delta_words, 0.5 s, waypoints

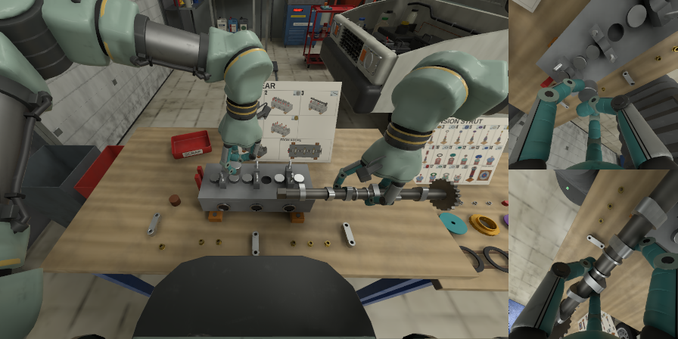R 255 362 235, 0 99 -14, -4 14 99, 54, tips 0 -4 145, 57 29 146, -30 22 147. L -41 356 338, -10 99 0, 98 10 -16, 27, tips 0 -17 122, 22 -10 149, -21 -9 149. Base. Head 0 48. Camera 1417, 0 75 67, 100 0 0

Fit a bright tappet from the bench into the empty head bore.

R up 6 tipaway 0 close 15t500526481i494482499m507476494 L right 91 down 27 away 35 tipaway 1 ccw 8 tipleft 2 close 15t500500500i490502497m509501497 B500500500 E500499
